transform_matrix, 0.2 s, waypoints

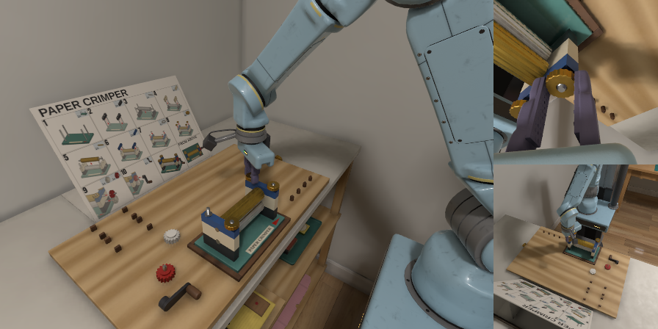R 511 43 932, 0 0 -100, 87 -49 0, 25. Camera 207 479 1277, 50 -69 -52, -81 -59 2
matrix: 0.494 0.869 0.002 0.511 0.869 -0.494 0.001 0.043 0.002 0.001 -1.000 0.932; gripper: 0.025

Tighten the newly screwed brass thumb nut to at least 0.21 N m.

matrix: 0.980 0.197 0.003 0.503 0.197 -0.980 0.001 0.036 0.003 0.000 -1.000 0.931; gripper: 0.000
